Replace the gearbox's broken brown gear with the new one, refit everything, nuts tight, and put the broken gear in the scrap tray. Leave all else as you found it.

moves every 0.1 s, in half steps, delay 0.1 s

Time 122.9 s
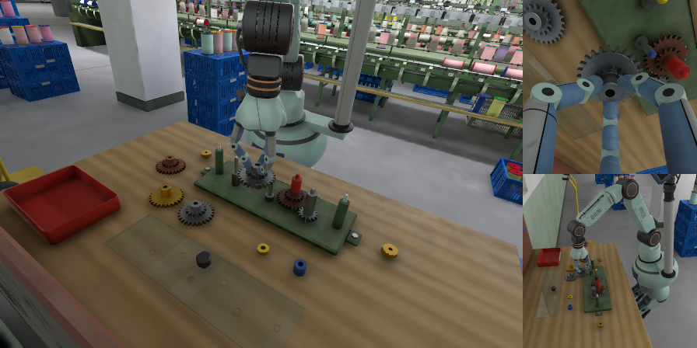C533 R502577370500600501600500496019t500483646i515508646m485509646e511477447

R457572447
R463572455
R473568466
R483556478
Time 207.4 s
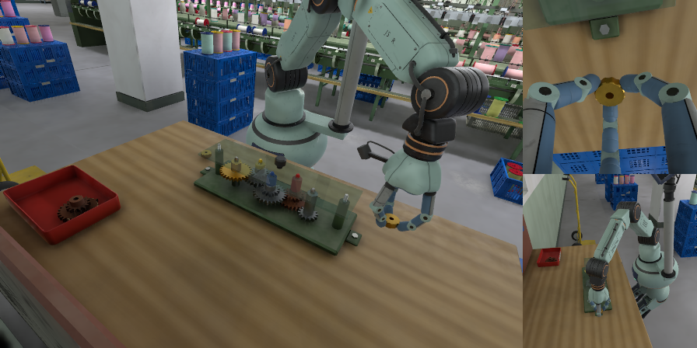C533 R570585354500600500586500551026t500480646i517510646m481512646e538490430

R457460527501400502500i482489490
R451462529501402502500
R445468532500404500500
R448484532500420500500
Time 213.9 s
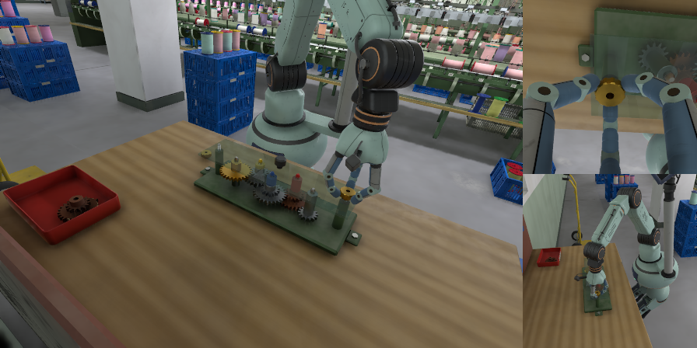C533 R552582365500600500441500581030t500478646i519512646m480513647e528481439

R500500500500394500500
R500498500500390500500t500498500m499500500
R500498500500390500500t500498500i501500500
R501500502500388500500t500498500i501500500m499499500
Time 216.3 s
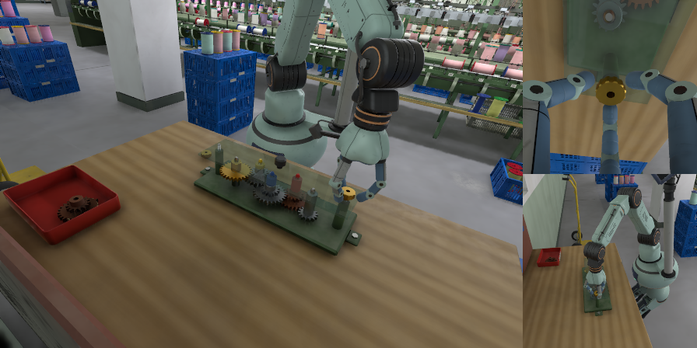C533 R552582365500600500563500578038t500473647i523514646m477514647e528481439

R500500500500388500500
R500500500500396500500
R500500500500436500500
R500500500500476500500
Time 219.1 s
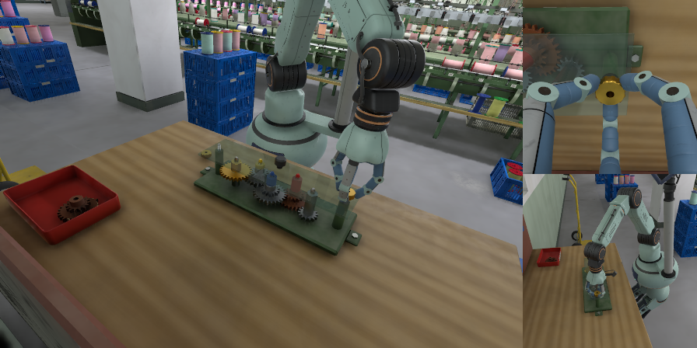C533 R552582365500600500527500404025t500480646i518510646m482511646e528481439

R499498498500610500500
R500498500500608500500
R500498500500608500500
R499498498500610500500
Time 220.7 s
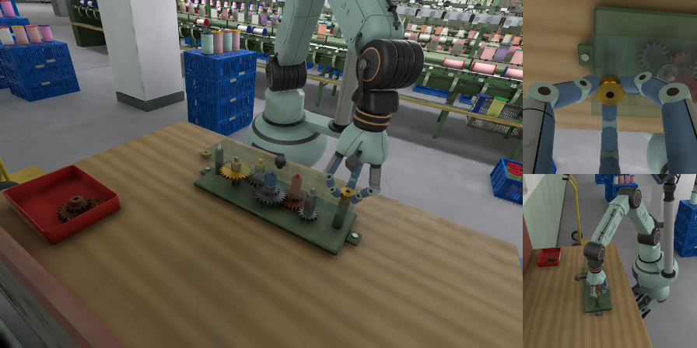C533 R552582365500600501448500585025t500480646i517510646m482510646e529481439

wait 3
R500498500
hold
hold
R500498500500498500500t500507497i491495496m510494496
R500498500500496500500t500499500i499500500m501500500
R500498500500494500500t500498500i502501500m498501500
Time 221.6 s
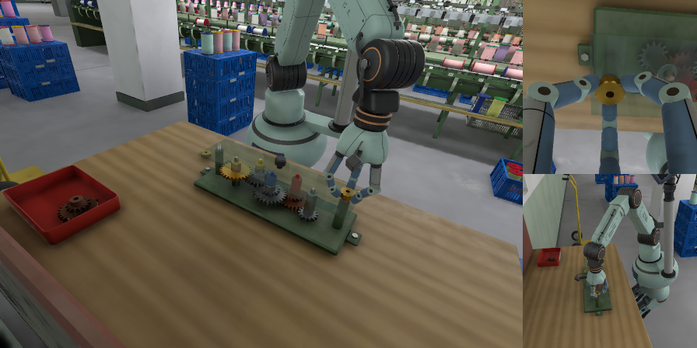C533 R552582365500600501447500585027t500479646i518511646m481510647e528481439

R500498500500484500500t500496500i504502500m497502500
R500498500500448500500t500496500m497502500
R500500500500410500500m498502500
R500500500500394500500i502501500m498502500
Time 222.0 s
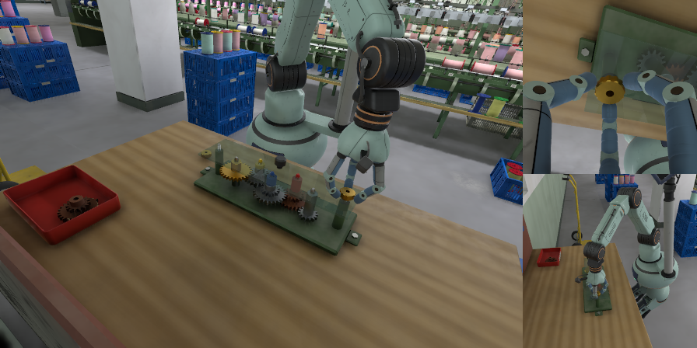C533 R552582365500600500419500559035t500474646i522513646m478512647e529481439

R500500500500392500500t500499500
R500500500500390500500t500499500
R500502500500392500500
R500502500502390499500i501500500
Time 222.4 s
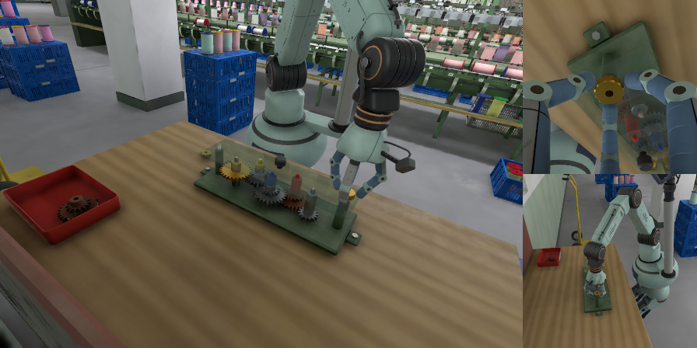C533 R552582365500600500402500481038t500473646i523513646m477514647e528481439

R500500500502388499500
R500500500500390500500
R500500500500390500500
R500500500500390500500
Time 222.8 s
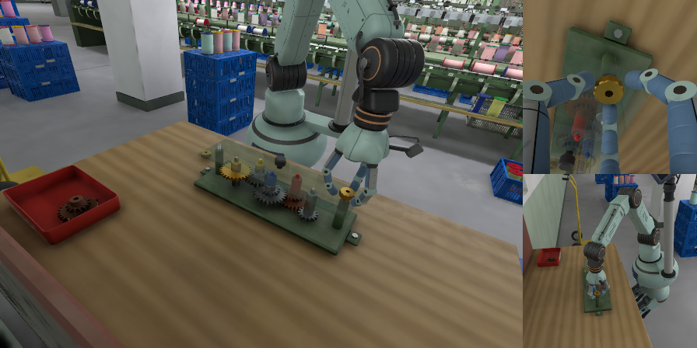C533 R552582365500600500448500414038t500473646i524513646m476514647e528481439

R500500500500390500500
R498500501501392502500
R500500500501390502500
R500500500500388500500
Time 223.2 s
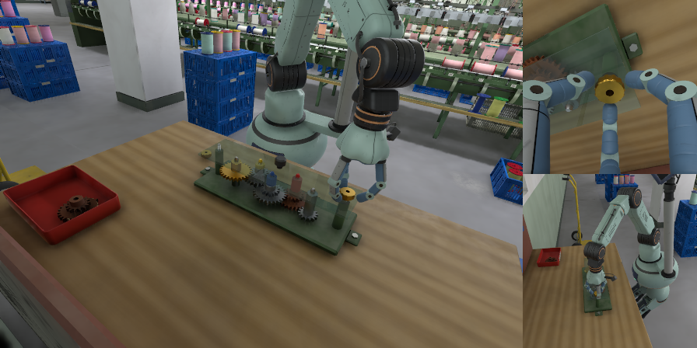C533 R552582365500600500529500404038t500473646i524513646m476514647e528481439

R500500500500392500500
R500500500500392500500
R500500500501390502500
R500500500501390502500
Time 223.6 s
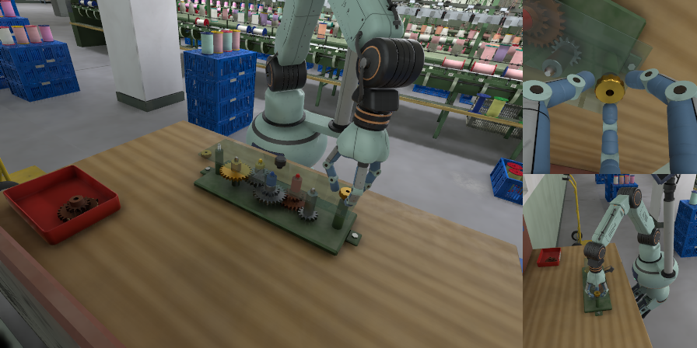C533 R552582365500600500590500456038t500473646i524513646m476514647e528481440

R501500502502390499500
R500500500502390499500
R500500500500392500500
R500500500500390500500
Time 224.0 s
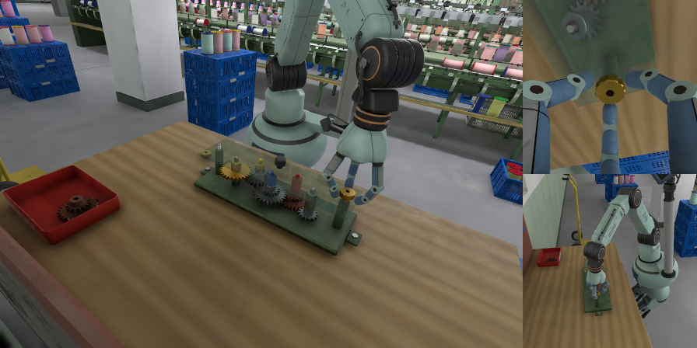C533 R552582365500600500593500537038t500473646i524513646m476514647e528481439

R500500500500390500500
R500500500500392500500
R500500500500390500500
R500500500500392500500
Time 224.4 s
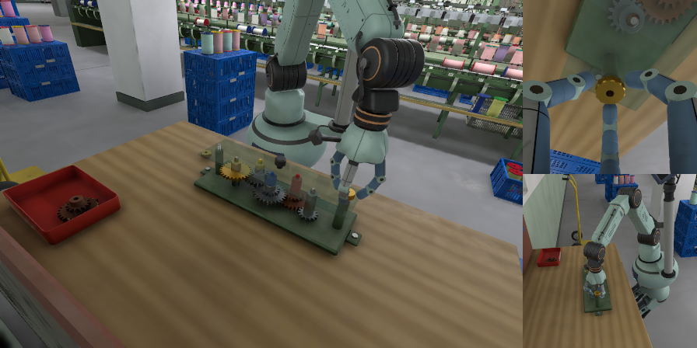C533 R552582365500600500535500594038t500473646i524513646m476514647e528481439

R500500500500400500500
R500500500500436500500
R500500500500478500500
hold
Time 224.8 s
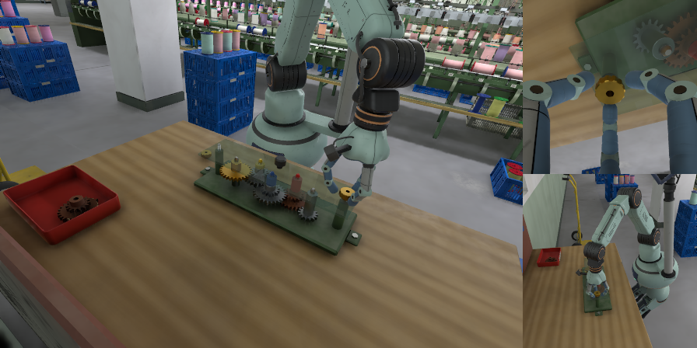C533 R552582365500600500487500599038t500473646i524513646m476514647e528481439

hold
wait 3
R500502500
hold
hold
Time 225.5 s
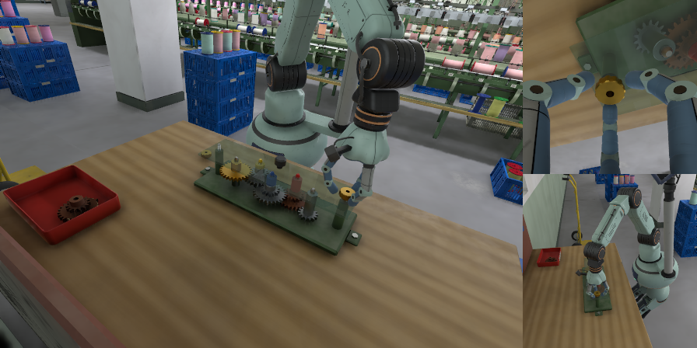C533 R552582365500600500488500599038t500473646i524513646m476514647e528481439

hold
Rt500505500i496498500m505497499
R500500500500502500500
R500500500500504500500t500505500i496498500m505497500
R500500500500506500500t500505500i496498500m504497500
R500500500500512500500t500501500i496498500m499500500
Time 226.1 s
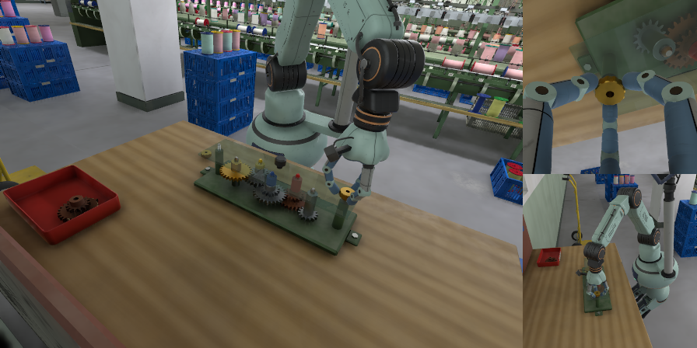C533 R552582365500600500490500599030t500478647i520511647m480511647e528481439

R500500500500522500500i499500499m502499499
R500500500500556500500t500509496i490494495m512493494
R500500500500590500500t500516493i482490490m520488489
R500500500498606501500t500516493i481490490m520488489
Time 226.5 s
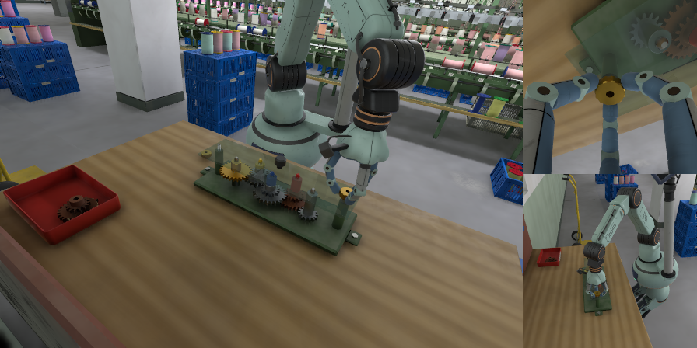C533 R552582365500600500521500598027t500479646i519510646m482511646e528481439

R500500500498610501500t500517492i479489488m521486488
R500500500500610500500t500519490i476488486m523485485
R500500500500610500500t500521489i474487484m525483484
R500498500500608500500
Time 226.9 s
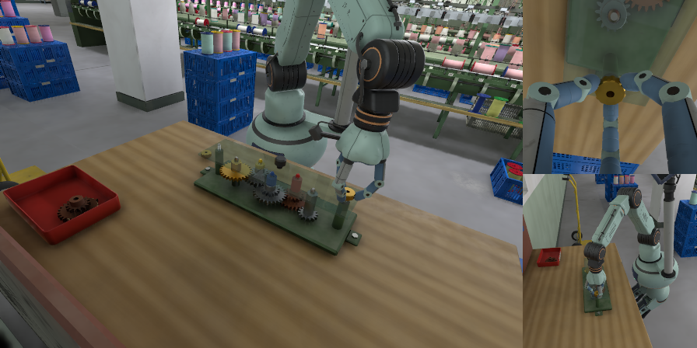C533 R552582365500600500586500551025t500480646i519510646m483511646e529481439

R500498500499606498500m524483484
R500498500499610498500
R500498500500612500500
R500500500500612500500
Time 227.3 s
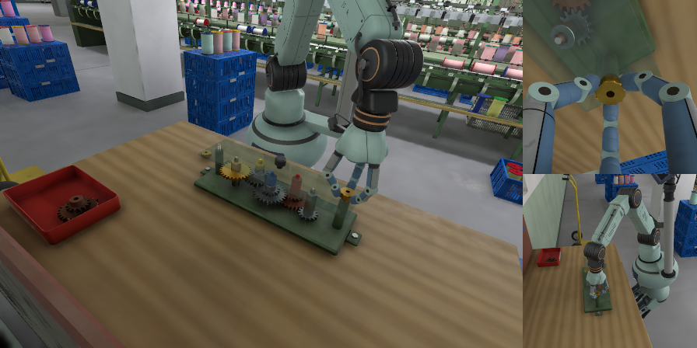C533 R552582365500600500596500472025t500480646i518510646m483511646e528481439

R502498499500608500500
R502498499500606500500
R502500499500608500500
R500498500500608500500
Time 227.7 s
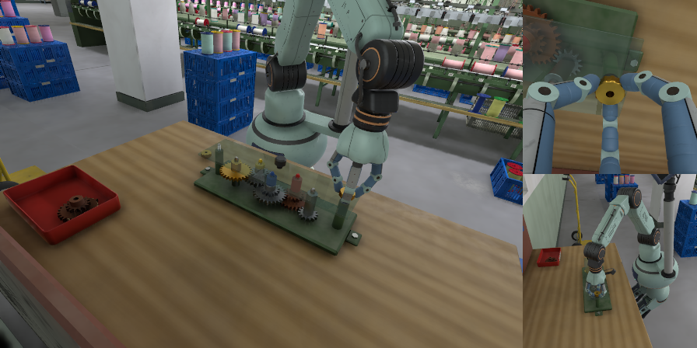C533 R552582365500600500545500411025t500480646i518510646m483510646e528481439

R500498500500610500500
R502500499500610500500
R500498500498610501500
R499498498498610501500
